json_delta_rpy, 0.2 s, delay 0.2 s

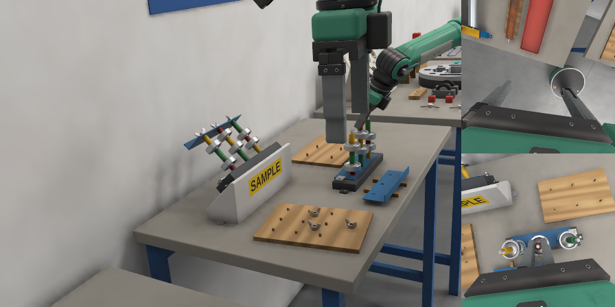R 575 -348 166, 46 -5 -88, -12 -99 -1, 14. L 392 579 453, 0 0 -100, 0 -100 0, 110. Base. Camera 264 1134 611, 43 -84 -32, -90 -43 -10

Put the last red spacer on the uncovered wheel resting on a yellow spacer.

{"right": {"position": {"x": 0.0, "y": 0.3, "z": -0.5}, "grip": 0.00}}
